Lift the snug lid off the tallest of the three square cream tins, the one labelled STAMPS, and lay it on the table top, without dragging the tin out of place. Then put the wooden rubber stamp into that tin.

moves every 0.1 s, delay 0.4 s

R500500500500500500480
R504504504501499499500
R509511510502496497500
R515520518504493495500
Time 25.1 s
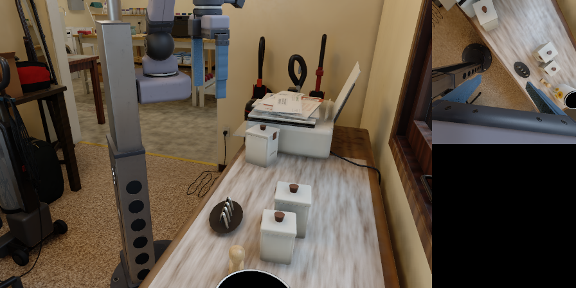C523 R494548447500600501542501409128e462463515

R521527524506491492500
R525531528507490491500
R526532529507490491500
R525532530507489491500
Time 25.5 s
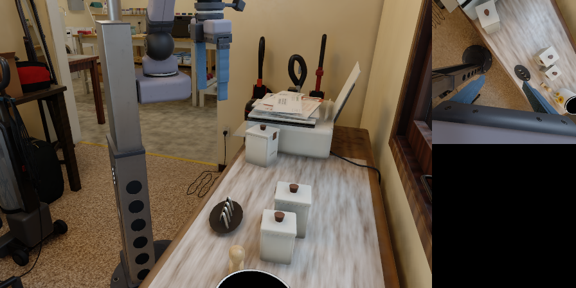C523 R498553452504600504547502412108e462463516

R525532530507489490500
R525531530506490490500
R526531530506490490500
R524530529507490491500
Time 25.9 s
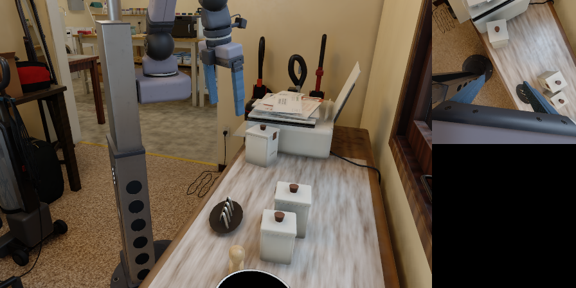C523 R508567465515597517561504421108e465465514

R522527526506491492500
R517521521505493493500
R512515515503495495500
R506508508502497497500
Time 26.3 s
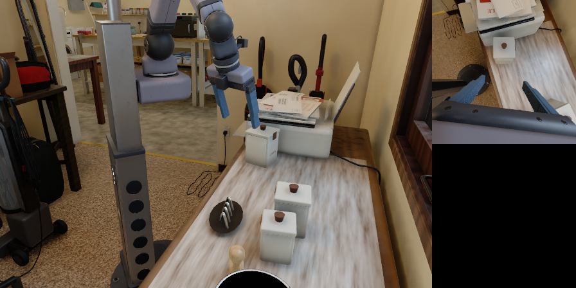C523 R519581478525592529573502432108e469469510

R502503503
hold
hold
R503508502500499500500
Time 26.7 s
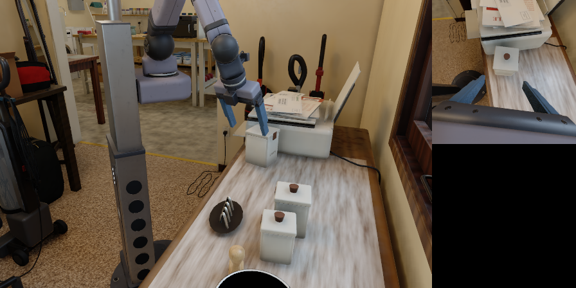C523 R524588485529588537579500439108e473472506

R507517506500498500500
R511528510500498500500
R513535514500498500500
R513536515
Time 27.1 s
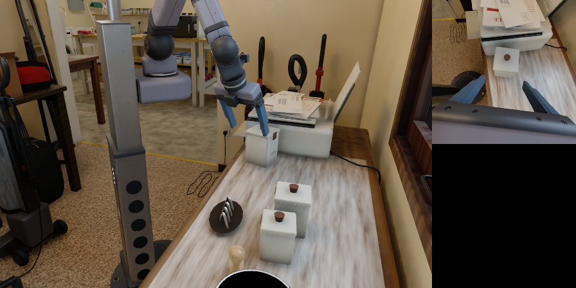C523 R525589486529588537579500439108e474473506

R511533514
R508526511
R506519507
R504512505
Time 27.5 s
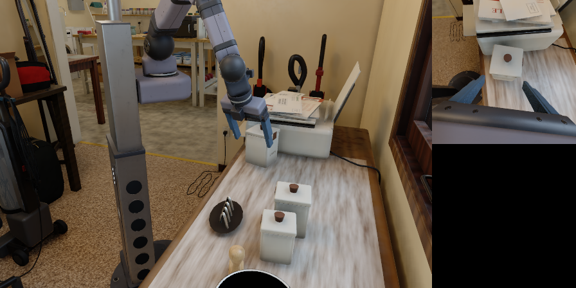C523 R530603491527588538581501441108e481480502

R503508504
R501504502
hold
hold
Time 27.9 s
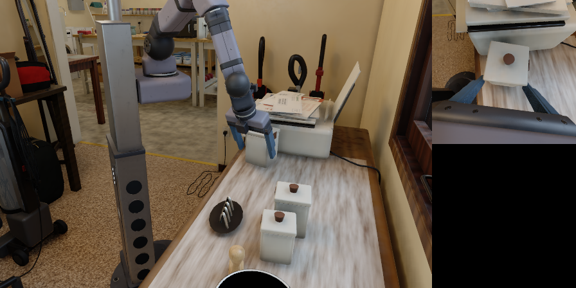C523 R533612495527588538581500441108e486485500

R500500500500500500460
R500500500500500500460
R500500500500500500460
R500500500500500500490
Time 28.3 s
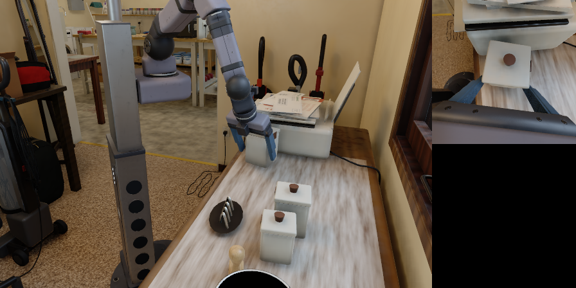C523 R533613496527588538581500441107e486486500

R500500500500500500490
R500500500500500500490
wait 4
R500503500
R500505499499500500500
R499507498495500504500
R498508497489500508500
R497509496485500511500
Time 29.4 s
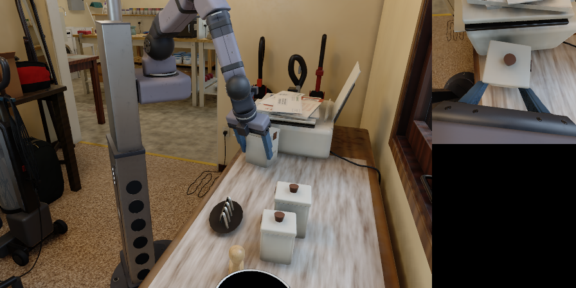C523 R533614496527588538581500441084e486486500

R496509495484500512500
R496509494484500512500
R496508495484500512500
R496509494483500512500
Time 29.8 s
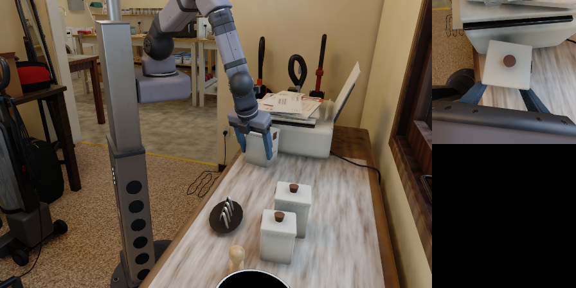C523 R532614495519594528581501441085e488484504

R496509494483500512500
R497508496487500509500
hold
hold
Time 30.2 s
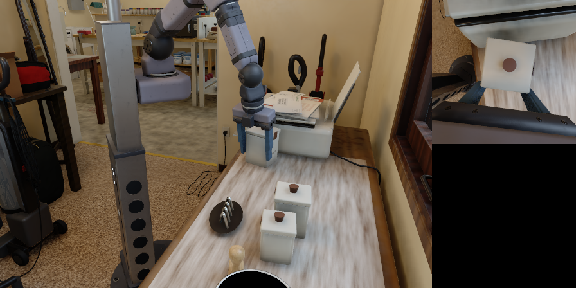C523 R531614493507599510581501441084e491481511

hold
R501500500500500500500
hold
hold
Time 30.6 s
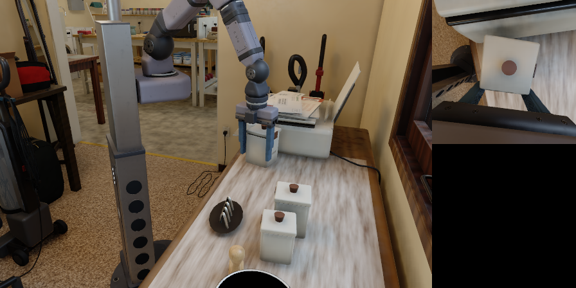C523 R531615493503600505581500441084e493480514

hold
hold
R500500500500500500524
hold
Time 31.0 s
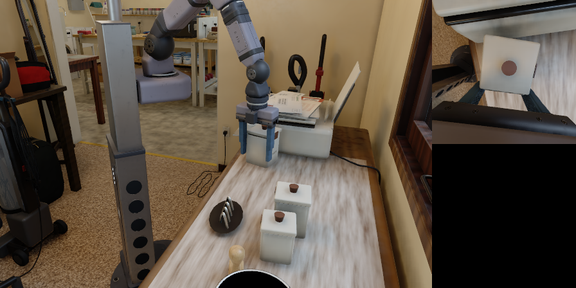C523 R531615493503600505581500441084e493480514

hold
hold
hold
R501497502498500502500
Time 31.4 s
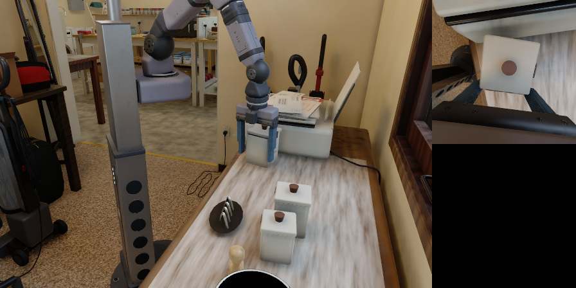C523 R531615493503600505581500441108e493480514

R504491506496500503500
R509479513496500502500
R512467518497500501500
R513462520498500501500
R513462519498500502500
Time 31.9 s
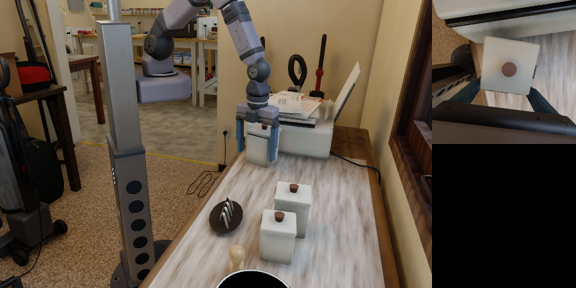C523 R532613494501600502581500441108e493479517

R511469515
R508479511499500501500
R505488506
hold
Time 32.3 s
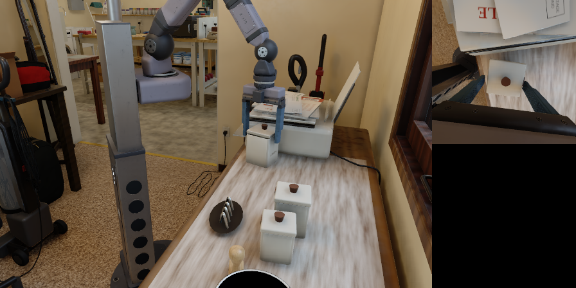C523 R538595503499600497581499441108e489471527

hold
hold
hold
R498503497501500500460
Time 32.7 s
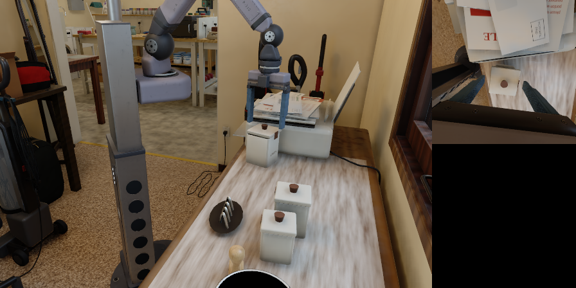C523 R540591505498600496581499441108e487469530

R496506494501500501460
R497504495500500501460
R499501499500500500460
R500500501500500500460
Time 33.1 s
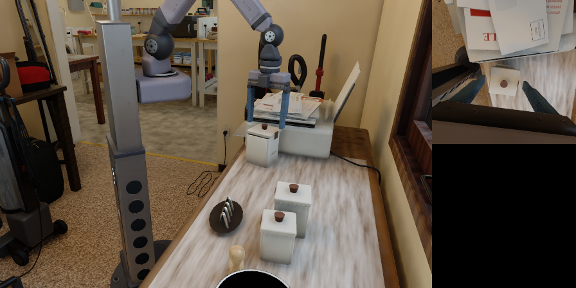C523 R539592505498600497581500441103e488469529

R499500500500500500467
hold
hold
hold
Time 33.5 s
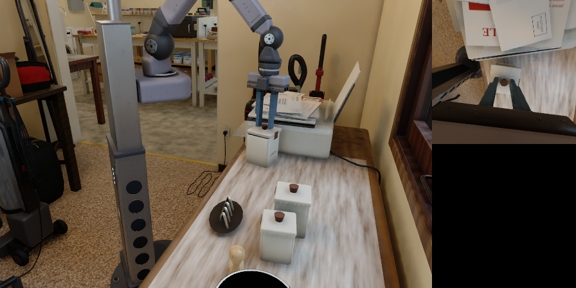C523 R539593503497600497581500441020e488470528

R500490499
R499480497500502500500
R497478485499508499500
R494484472498513499500
R494492465497516498500
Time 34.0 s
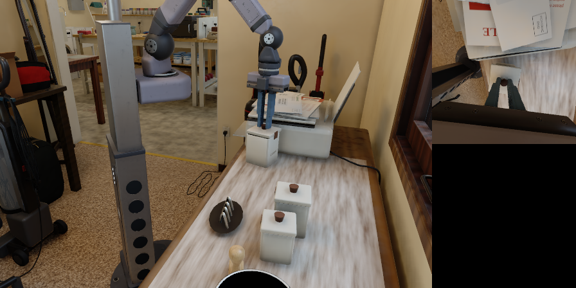C523 R538592503497600497581501441019e487469529

R493499465497517498500
R493501465497517499500
R493501464496517499500
R492502463496517498500
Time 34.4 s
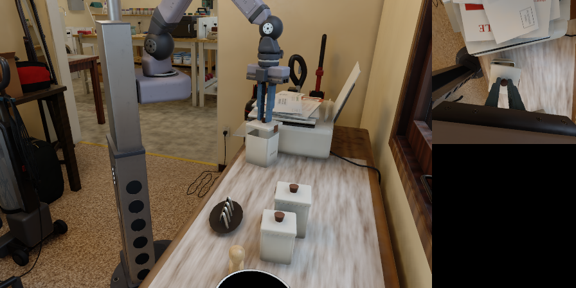C523 R537584495499600496572498430019e483467527

R492504464496517498500
R493510464497517498500
R493520466497516498500
R495533475497512499500
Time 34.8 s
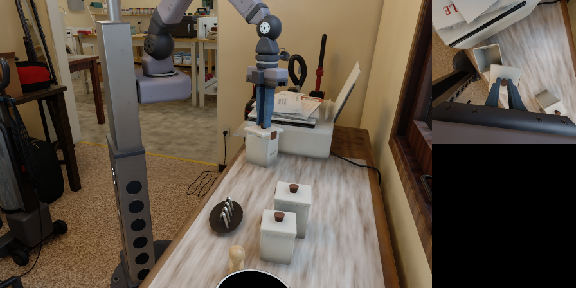C523 R534585479499600491551493414019e483469521

R497543485498507499500
R499547493499503499500
R501544498
R501535500
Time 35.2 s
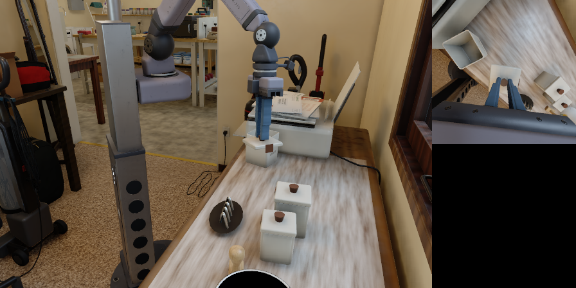C523 R531594463499599487527488404019e486476512

R501524500
R500516500
R499511500
R499506501
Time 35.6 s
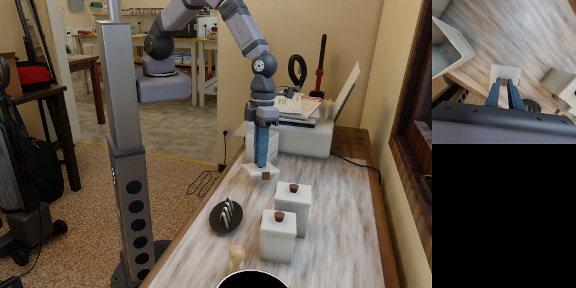C523 R531611461499599487524487404019e492486506

R500502501
hold
hold
R500501500500500500517
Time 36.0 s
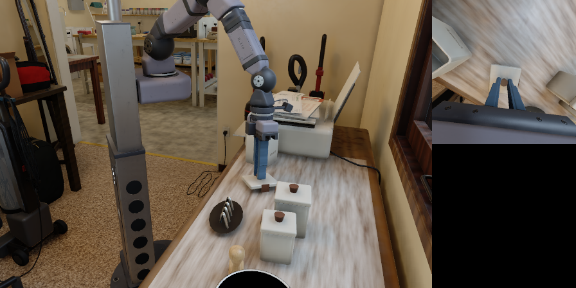C523 R531617461500599486524487404019e493489505

hold
hold
hold
R500494500
R500483500500501500500
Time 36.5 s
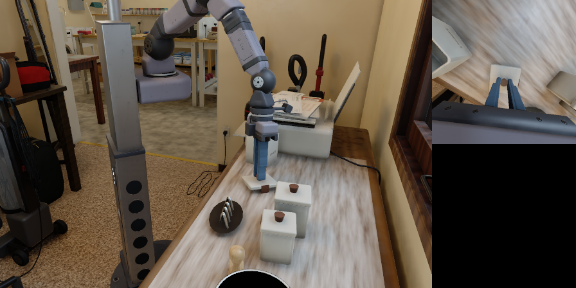C523 R531618462500599486524487404036e494489505

R498472493500503499529
R495465482499506496500
R493467470499510493500
R491476462498513492500
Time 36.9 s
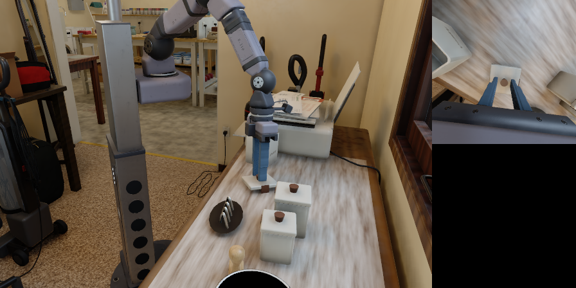C523 R531614461500599486524487404036e493487506

R490484457498514491500
R490487455498514490500
R489488456498514490500
R489487456498515490500
